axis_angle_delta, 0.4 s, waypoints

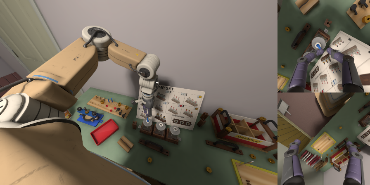R 282 -315 355, 0 0 -100, 50 87 0, 126, tips 0 -74 146, 0 74 147. L 376 213 156, -1 -2 -100, 54 84 -2, 7, tips 0 17 146, 0 -7 143. Base. Head 38 42. Camera 89 50 622, 59 45 -67, 61 -79 0

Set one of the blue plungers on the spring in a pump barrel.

right position: 0.0 0.0 0.0; rotation: 0.43 -0.16 0.89 0.1; thumb: 0.0 0.0 0.0; index: 0.0 0.0 0.0
left position: -0.2 -0.2 0.3; rotation: 0.25 0.92 -0.30 0.2; gripper: 4.0; thumb: 0.0 0.0 0.0; index: 0.0 -3.3 0.9
base: 0.0 0.0 0.0
head: 0.2 0.2
